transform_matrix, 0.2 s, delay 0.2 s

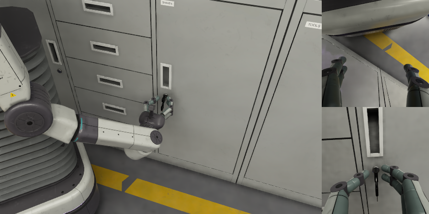R 559 -114 461, 71 70 0, 70 -71 0, 27, tips 0 -22 145, 12 21 147, -12 21 147. L 8 330 259, 0 0 -100, -98 21 0, 126, tips 0 75 146, 12 -74 147, -12 -74 147. Camera 207 -847 1223, 30 65 -70, 90 -43 0
right matrix: -0.003 0.700 0.714 0.559 -0.002 -0.714 0.700 -0.114 1.000 0.001 0.003 0.461; gripper: 0.027; thumb: 0.000 -0.022 0.145; index: 0.012 0.021 0.147; middle: -0.012 0.021 0.147
left matrix: -0.212 -0.977 0.004 0.008 -0.977 0.212 -0.003 0.330 0.002 -0.004 -1.000 0.259; gripper: 0.126; thumb: 0.000 0.075 0.146; index: 0.012 -0.074 0.147; middle: -0.012 -0.074 0.147

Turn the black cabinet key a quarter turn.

right matrix: 0.001 0.700 0.714 0.562 0.002 -0.714 0.700 -0.113 1.000 0.001 -0.002 0.457; thumb: 0.000 -0.023 0.146; index: 0.012 0.022 0.147; middle: -0.012 0.022 0.147
left matrix: -0.212 -0.977 0.004 0.007 -0.977 0.212 -0.002 0.330 0.001 -0.005 -1.000 0.259
